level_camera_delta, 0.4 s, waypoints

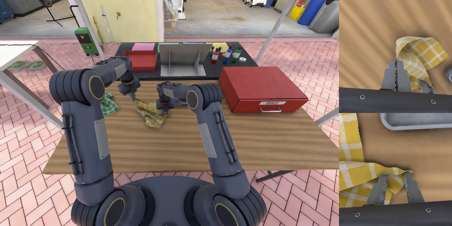R -26 674 527, 0 100 0, 100 0 6, 30. L -219 541 539, 0 100 0, 70 0 71, 2. Base. Head 0 52. Camera 693, 0 78 62, 100 0 0

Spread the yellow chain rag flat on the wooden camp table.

R501505500500500500500 L500500500500500500498 B500500500
